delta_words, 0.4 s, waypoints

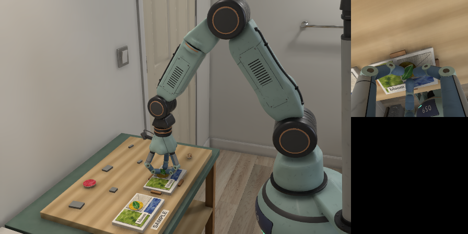R -56 634 1021, -2 100 0, 93 1 36, 20, tips 0 -20 133, 14 8 132, -15 9 132. Base. Camera 683, -1 39 92, 100 3 0

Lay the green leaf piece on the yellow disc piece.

R down 2 near 1 tipaway 0 close 15t500504497i499497499m502497499 B500500500
